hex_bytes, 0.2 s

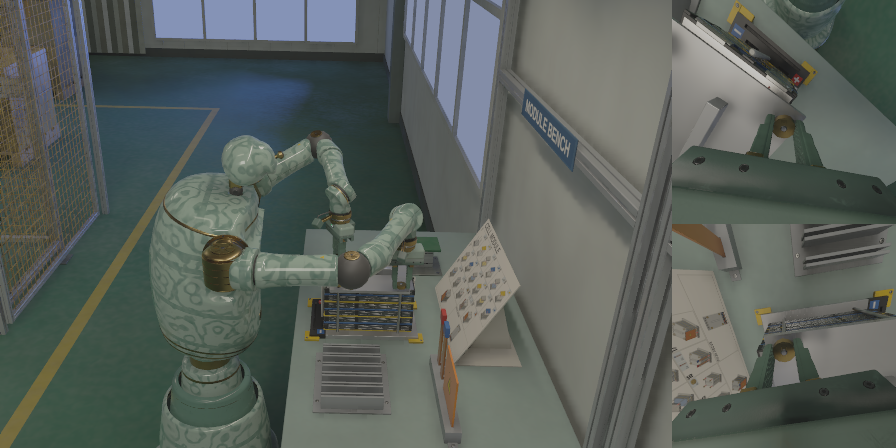R 208 972 1661, 0 100 0, -100 0 -7, 27. L 29 972 1826, 0 100 -1, -40 0 92, 27. Base. Camera 1155, 1 43 90, 100 -2 0

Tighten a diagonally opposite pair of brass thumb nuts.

8018008007FC7EADB6FFF8077F98027FB806DB8FFF800800800
